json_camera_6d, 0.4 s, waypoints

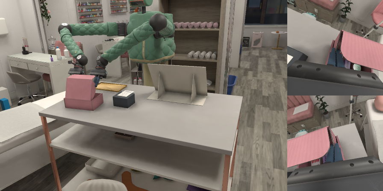R -524 -87 1709, -25 88 -41, -91 -7 40, 2. L -340 -73 1650, -17 88 -44, -97 -7 22, 2. Base. Camera 671, -4 -93 -36
{"right": {"position": [-0.524, -0.087, 1.709], "rotation": [-0.320, -0.478, -0.818, -0.913, -0.073, 0.400], "gripper": 0.002}, "left": {"position": [-0.340, -0.073, 1.650], "rotation": [-0.159, -0.462, -0.873, -0.973, -0.075, 0.217], "gripper": 0.002}, "base": [0.000, 0.000, 0.000]}

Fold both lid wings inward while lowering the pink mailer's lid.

{"right": {"position": [-0.518, -0.062, 1.740], "rotation": [-0.211, -0.723, -0.658, -0.931, -0.055, 0.360], "gripper": 0.000}, "left": {"position": [-0.330, -0.048, 1.679], "rotation": [-0.119, -0.718, -0.686, -0.961, -0.090, 0.261], "gripper": 0.000}, "base": [0.000, 0.000, 0.000]}
